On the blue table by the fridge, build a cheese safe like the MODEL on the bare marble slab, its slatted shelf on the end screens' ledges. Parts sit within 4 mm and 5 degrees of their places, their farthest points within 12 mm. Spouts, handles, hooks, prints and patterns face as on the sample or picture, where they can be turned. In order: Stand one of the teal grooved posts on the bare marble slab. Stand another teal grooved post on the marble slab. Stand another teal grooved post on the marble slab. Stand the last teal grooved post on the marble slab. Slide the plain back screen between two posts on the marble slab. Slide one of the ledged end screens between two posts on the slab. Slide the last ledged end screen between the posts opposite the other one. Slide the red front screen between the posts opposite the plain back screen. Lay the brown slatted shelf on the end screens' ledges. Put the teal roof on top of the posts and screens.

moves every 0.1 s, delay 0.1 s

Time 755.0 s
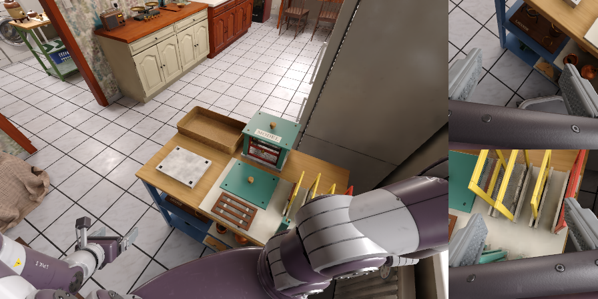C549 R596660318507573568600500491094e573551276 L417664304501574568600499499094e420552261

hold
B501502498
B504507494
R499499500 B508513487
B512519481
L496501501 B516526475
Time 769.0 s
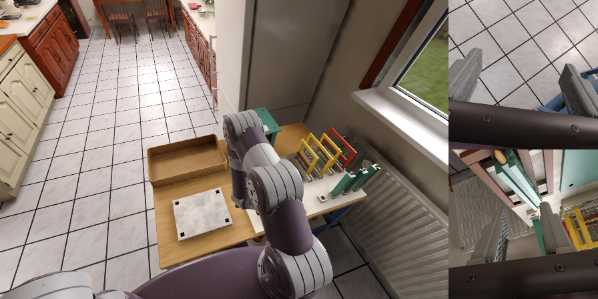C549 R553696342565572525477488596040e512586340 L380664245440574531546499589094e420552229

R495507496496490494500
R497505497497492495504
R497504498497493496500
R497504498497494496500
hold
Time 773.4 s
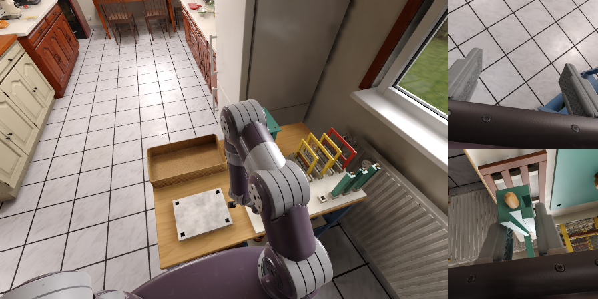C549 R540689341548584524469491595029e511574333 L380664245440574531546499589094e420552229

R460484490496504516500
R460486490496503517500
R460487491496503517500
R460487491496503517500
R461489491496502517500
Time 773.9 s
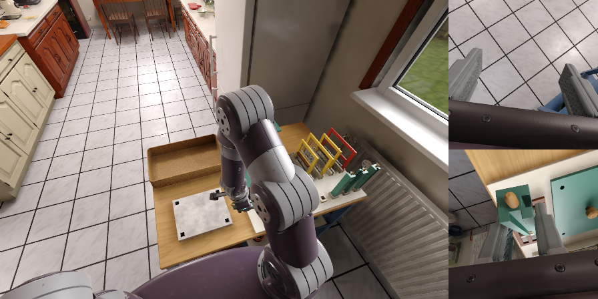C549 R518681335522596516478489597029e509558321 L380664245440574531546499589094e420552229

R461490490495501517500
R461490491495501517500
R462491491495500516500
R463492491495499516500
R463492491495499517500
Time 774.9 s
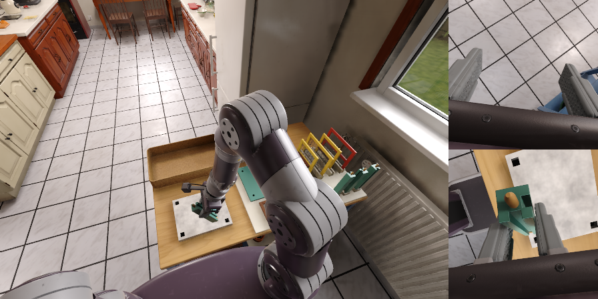C549 R479673326466594497481496598029e511554309 L380664245440574531546499589094e420552229

R466497491494496516500
R467498492494496515500
R473499493495496513500
R480501495496497510500
R484504496497497509500
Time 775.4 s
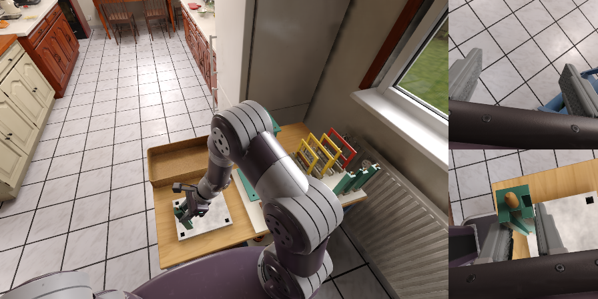C549 R460672321442580484474500596029e508560312 L380664245440574531546499589094e420552229

R485506496497497508500
R491505497
hold
hold
hold
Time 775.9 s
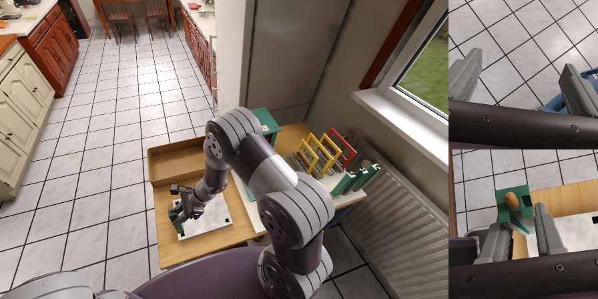C549 R455675319436574480471501596029e505566315 L380664245440574531546499589094e420552229

hold
R500509500501500501500
R499518500
R500520500501501501500
R501518500
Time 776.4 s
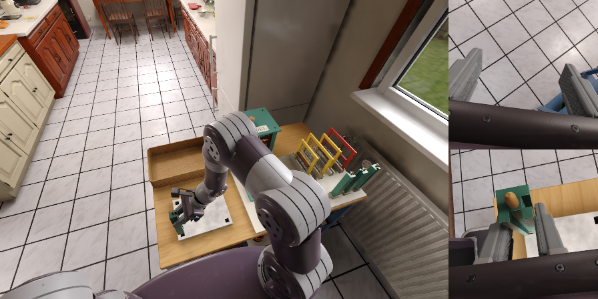C549 R455680319435574480470499596029e503570317 L380664245440574531546499589094e420552229

R501512500
R501505500
R501504499
R501506499
R501508500
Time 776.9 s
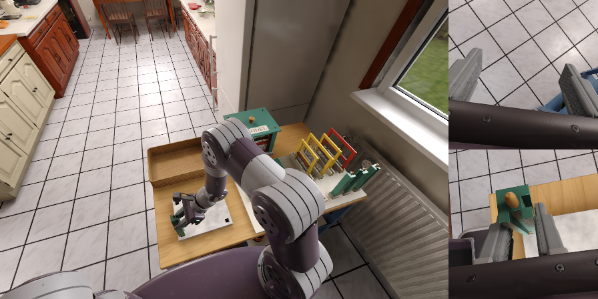C549 R455686319435574481471499596029e501575319 L380664245440574531546499589094e420552229

R502510500
R502513500
R501514500
R500514500
R501513500
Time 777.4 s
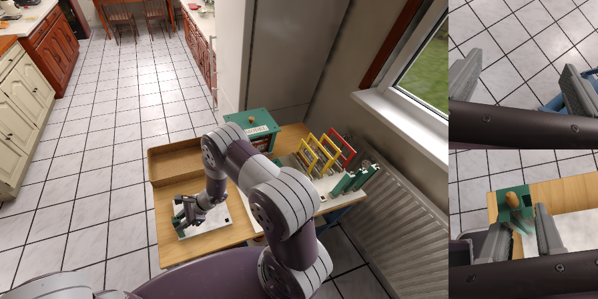C549 R454690320434573481471498596029e500580321 L380664245440574531546499589094e420552230

hold
hold
hold
R501505499
R501503499499500498521
R501502499
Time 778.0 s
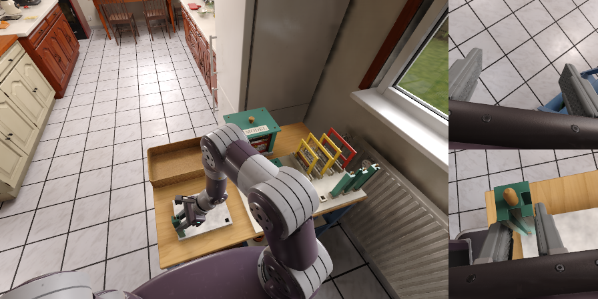C549 R455691320435573481471498596035e500581321 L380664245440574531546499589094e420552230

R500499500500500500500
hold
R502498500
R503493501
R504486501
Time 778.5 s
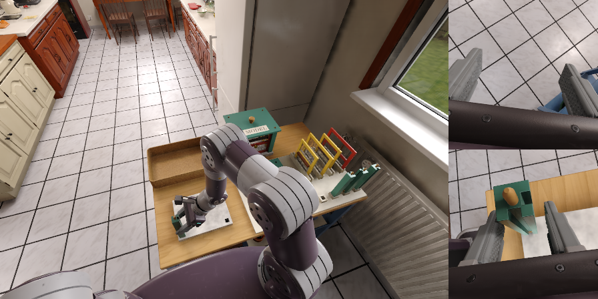C549 R455691319435574481471499596050e500581321 L380664245440574531546499589094e420552229

R507476502
R510467503
R511464503
R510466502
R507474501
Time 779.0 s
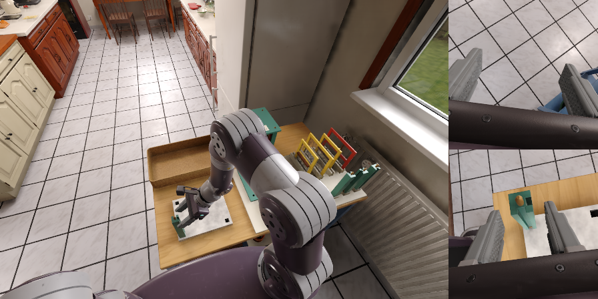C549 R459677320435574481471499596050e506568317 L380664245440574531546499589094e420552229

R505483501
R503491501
hold
hold
hold
hold
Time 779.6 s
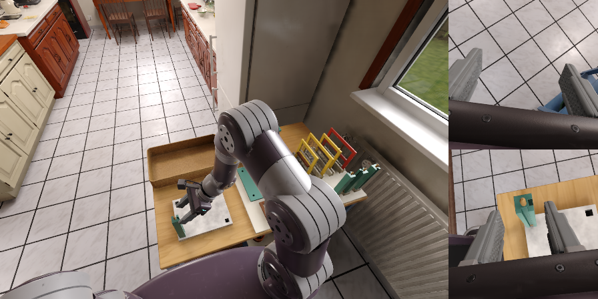C549 R461669321435574481471499596050e510561314 L380664245440574531546499589094e420552229

B500499500
B500492500
B500479500
B500464500
B500453500
B500446500
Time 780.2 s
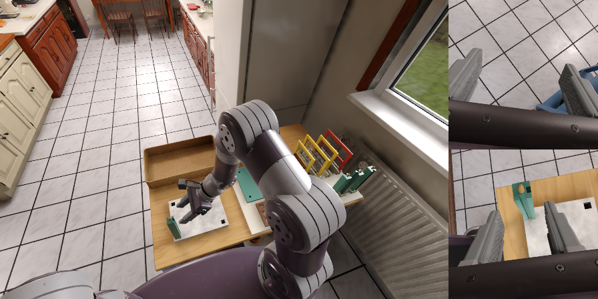C549 R463669321435574481471499596050e514561315 L382665246441574532546499589094e424552230

B501443500
B501444500
B500451500
B500461500
B500474499
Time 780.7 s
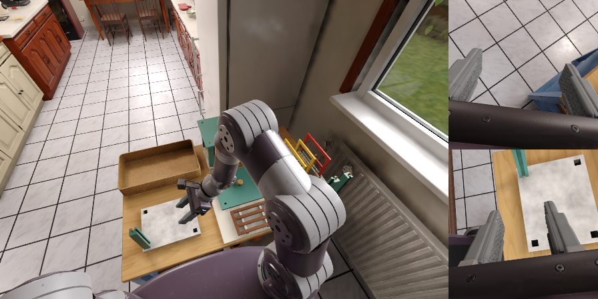C549 R460669321435573481471499596050e509561313 L379664245440574531546500589094e419552229

B500489500
hold
hold
hold
hold
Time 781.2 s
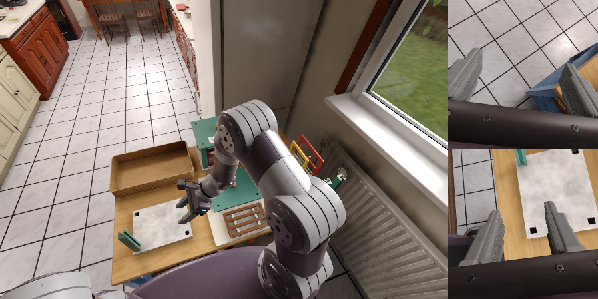C549 R461669321435574481471499596050e511561314 L380664245440574531546499589094e420552229

hold
hold
hold
hold
R508499502500503500500
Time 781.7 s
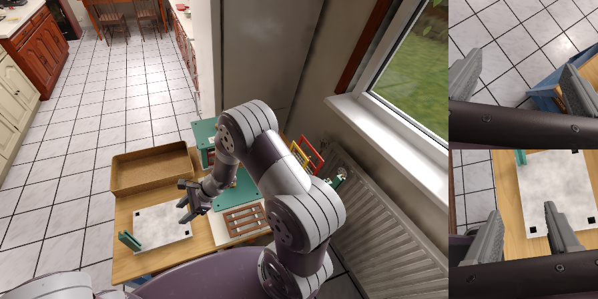C549 R461669321435574481471499596050e510561314 L380664245440574531546499589094e420552229

R519499504500506499500
R533498507500511499500
R543498509500515499500
R549498511500517498500
R552499512500518497500
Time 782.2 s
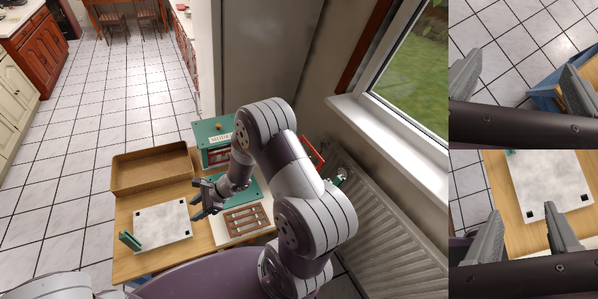C549 R474668324433574491487499599050e519559313 L380664245440574531546499589094e420552229

R554499512500519497500
R554499512500519497500
R554499512500519497500
R554499512499518497500
R554499512499518497500
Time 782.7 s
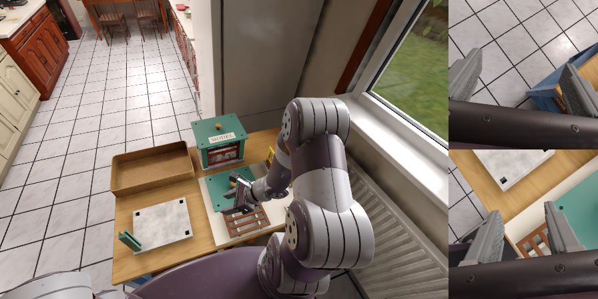C549 R500668330437576512518499598050e539556310 L380664245440574531546499589094e420552229

R554499513499519497500
R555499512499519497500
R555499512499519497500
R556499512499519497500
R556498512498519497500
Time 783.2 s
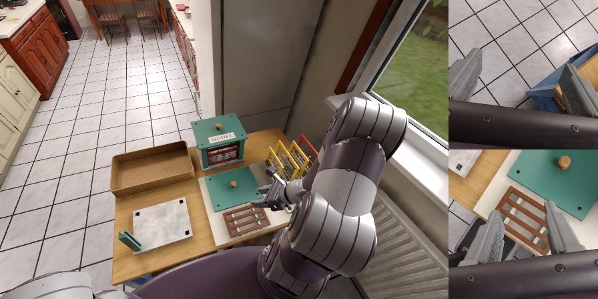C549 R533667336449579533554499584050e556554305 L380664245440574531546499589094e420552229

R556498512498519498500
R556499512498519498500
R556499512498519497500
R556498511498519497500
R556498511498519498500
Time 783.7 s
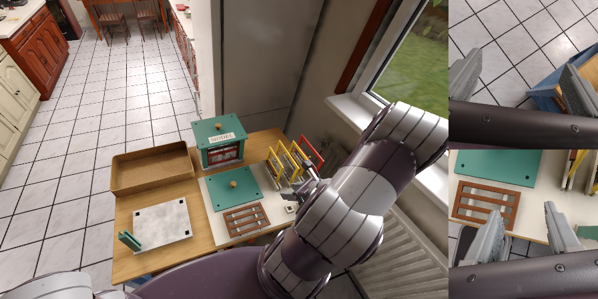C549 R563666342466582546580500560050e567554301 L380664245440574531546499589094e419552229

R555499511498518498500
R548503509499516498500
R538507507499513498500
R523512505499508499500
R510515502500504499500
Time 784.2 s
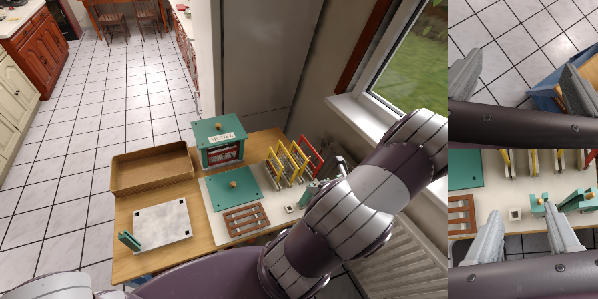C549 R589667347482584552594499534050e576556300 L380664245440574531546499589094e419552229

R503510501
R501503501
hold
hold
hold
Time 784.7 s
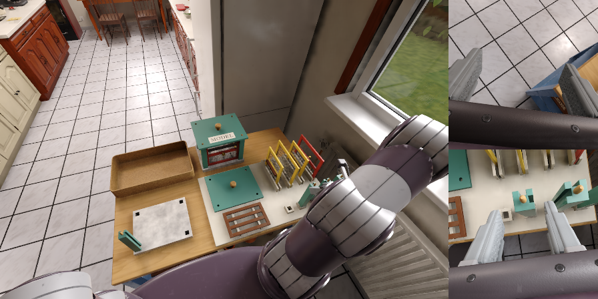C549 R592672347485584552595499530050e579560301 L380664245440574531546499589094e419552229

hold
R499499500
hold
R499499501
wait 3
R499506504
R498514508
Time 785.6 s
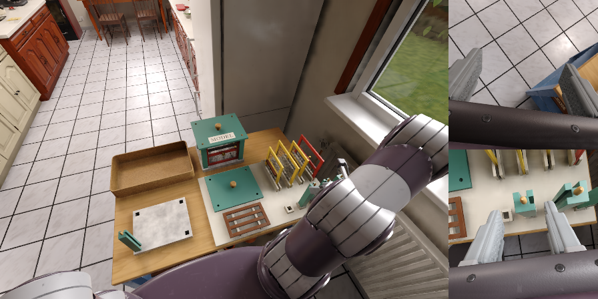C549 R592671348485584552595499530050e578560301 L380664245440574531546499589094e419552229

R497521513
R496525516499501500500
R495524515
R495520512
R496515509
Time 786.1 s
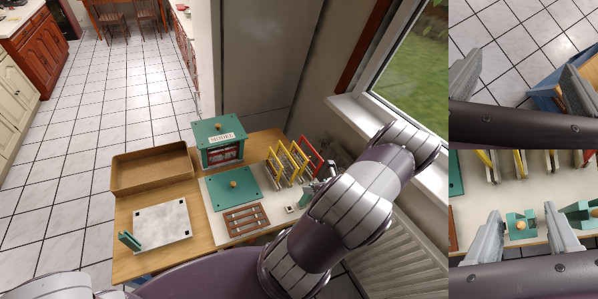C549 R590684355485584551595499530050e581570309 L380664245440574531546499589094e419552229

R498510507
R499505503
R499501501
hold
R499499500501500500460
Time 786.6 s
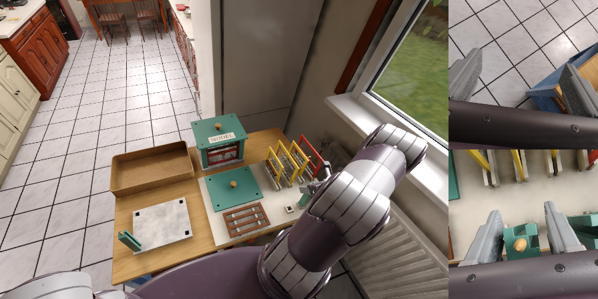C549 R590688358485584552596499530050e581574312 L380664245440574531546499589094e419552229

hold
R500499500500500500500
hold
hold
hold
R500490499
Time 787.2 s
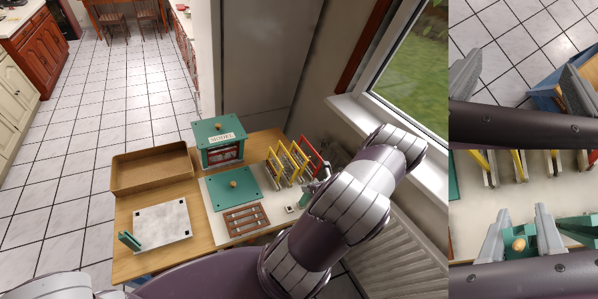C549 R590688358485584552596499530030e581575312 L380664245440574531546499589094e419552229

R500479499
R499468500
R496462499500499500500
R486468497500495500500
R475477494500491500500
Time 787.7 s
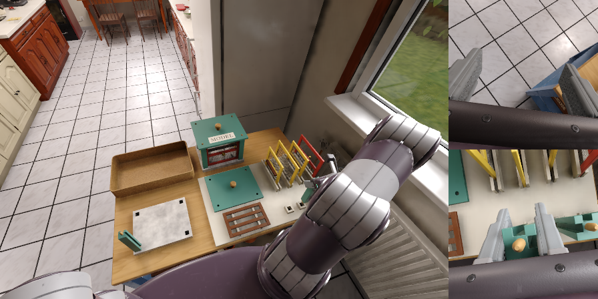C549 R589676358485584552595499530030e577564308 L380664245440574531546499589094e419552229

R462488491500488501500
R452497488500485501500
R447500486500482500500
R446500485500482501500e482495504
R445501484500482501500e481496505
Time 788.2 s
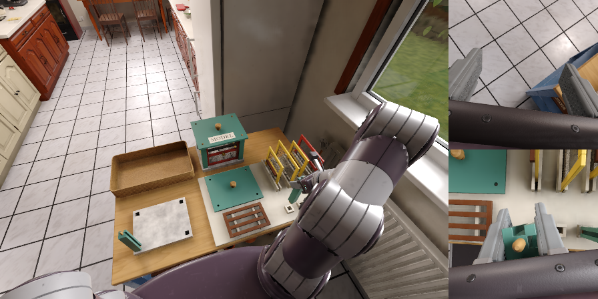C549 R571670353475584548587499548030e567557306 L380664245440574531546499589094e419552229

R445501485500482501500e479497506
R445501484500482501500
R446501484500481501500
R446501484500481501500
R446500484500482501500
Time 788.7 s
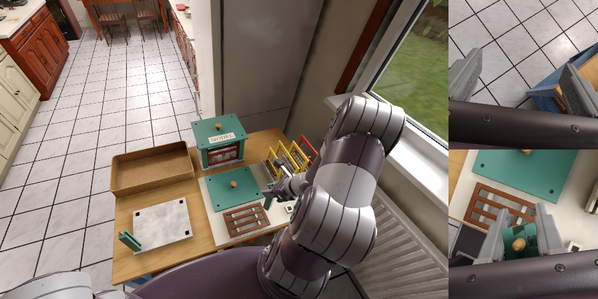C549 R541671345460584537567499575030e555555309 L380664245440574531546499589094e419552229

R447500484500482501500
R447501484500482501500
R447501484500482501500
R447500483500482501500
R448500484500482501500
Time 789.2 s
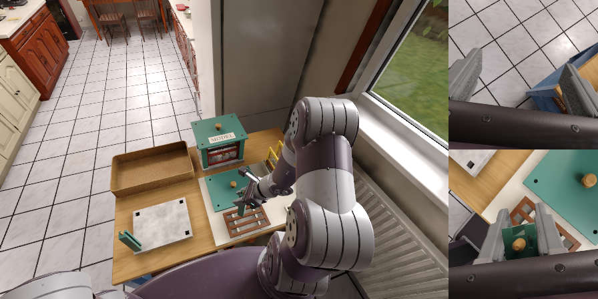C549 R509672336450584520535499594030e538556310 L380664245440574531546499589094e420552229

R448501484500482501500
R448501484500482501500
R449500484500482501500
R449500484500482501500
R449500485500483501500
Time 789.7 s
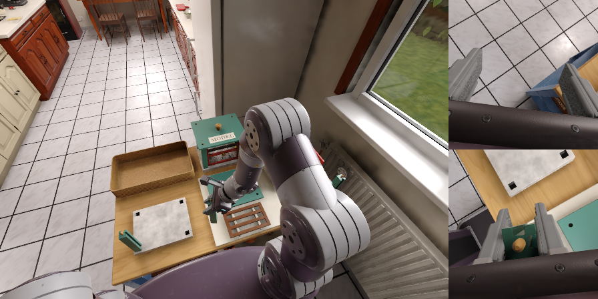C549 R483672328446584504505499600030e519557310 L380664245440574531546499589094e420552229

R452500486500483501500
R457500487500485501500
R468500490499489501500
R479500494500492500500
R491500497
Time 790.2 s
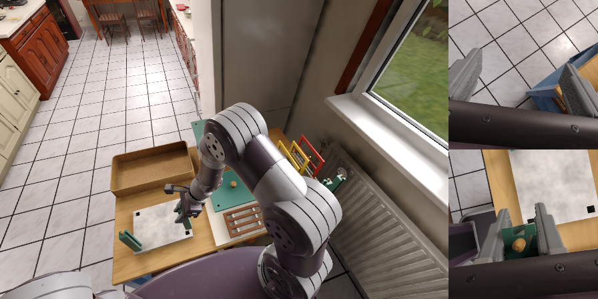C549 R457673320448584486474499596030e504560309 L380664245440574531546499589094e420553229

R498499499500499501500
hold
hold
hold
hold
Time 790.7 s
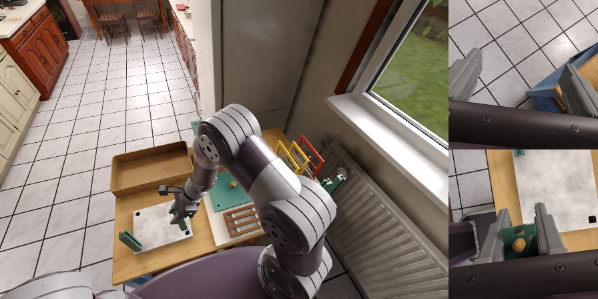C549 R454673319448584485470499595030e502560309 L380664245440574531546499589094e420553229

R502500500
hold
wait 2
R502505499
R503512499
R503517500
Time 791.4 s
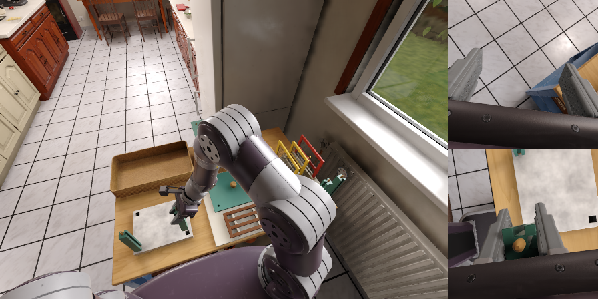C549 R454674319448584484470499595030e502561310 L380664245440574531546499589094e420553229

R502519501
R502518500
R502513499
R502508499
R501504500
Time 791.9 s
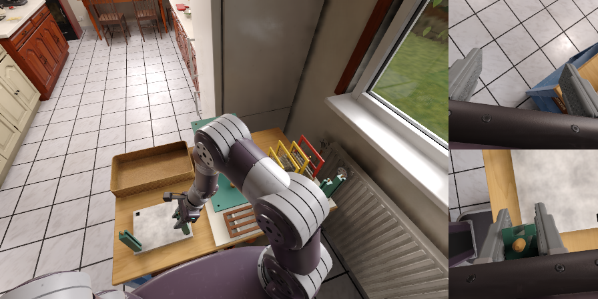C549 R455683319448584484470499595030e499569313 L380664245440574531546499589094e420552229

R501504500
R501505500
R501508500
R501511500
R502513499
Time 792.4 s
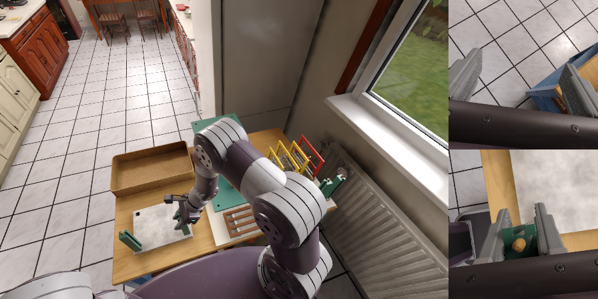C549 R455686319448584485470499595030e499572314 L380664245440574531546499589094e420553229

R502514499
R501513500
R502514499
R502514499
R500500502500500500500
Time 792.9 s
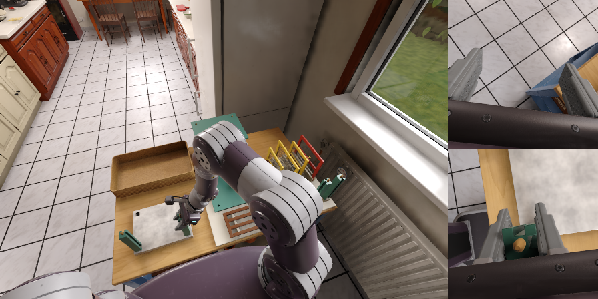C549 R454689320448584485470499595030e497575316 L380664246440574532546499589094e419553230

hold
hold
hold
hold
R501501500
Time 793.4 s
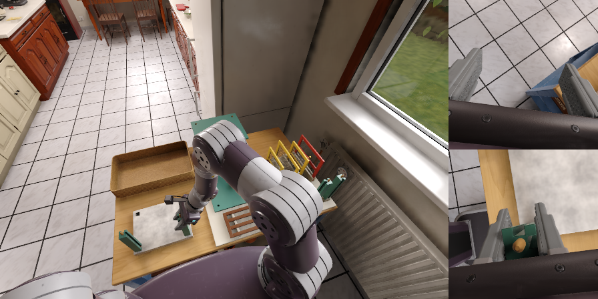C549 R454689320448584484470500595030e498574315 L380664245440574531546499589094e420552229

R501502499500500501521
hold
hold
hold
R501498500
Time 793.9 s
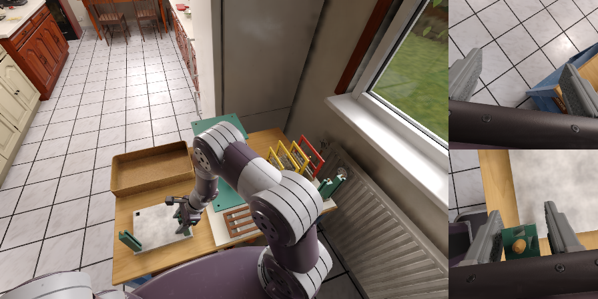C549 R455690319447584484470499595051e498575315 L380664245440574531546499589094e420552229

R503490500
R505480501
R508467502
R511458503
R515458504500502500500
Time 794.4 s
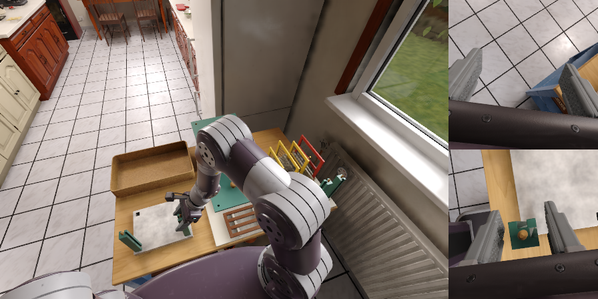C549 R456684320447584484470499595051e501568313 L380664245440574531546499589094e420552229

R521464505500504499500
R532477507500508499500
R542490510499512500500
R549497511499514500500
R551500512500516500500
